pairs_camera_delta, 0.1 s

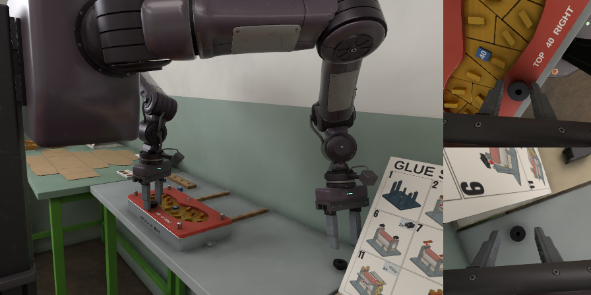R 274 208 706, 6 100 -4, -92 4 -38, 50. L -200 161 924, -3 98 19, -50 15 -86, 38. Base. Camera 399, 3 -98 -19

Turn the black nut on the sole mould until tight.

R: position x=+0 y=+0 z=+0 rotation rx=-0.1 ry=+0.0 rz=+0.0 | L: position x=+0 y=+0 z=-1 rotation rx=+0.9 ry=-28.0 rz=-5.3 | base forward=+0 left=+0 turn_left=+0.0
